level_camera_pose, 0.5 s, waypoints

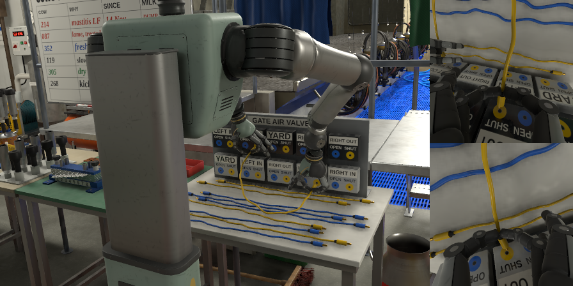R 319 628 1530, 1 95 32, -79 -19 58, 0, tips 0 -13 129, 23 77 145, 0 5 134, -23 77 145. L 113 507 1649, 30 94 16, -86 19 48, 1, tips 0 12 129, 23 -78 145, 0 -7 131, -23 -78 146. Base. Camera 668, -2 27 96, 100 6 0
R580657632501595532421481558000t500500500i500500500m500500500r500500500 L528627662530594516414519548001t500500500i500500500m500500500r500500500 B500500500

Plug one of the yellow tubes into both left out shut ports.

R582657636502595532423481560000t500513492m500477481 L530626666530594516415519548000t500488493m500519487
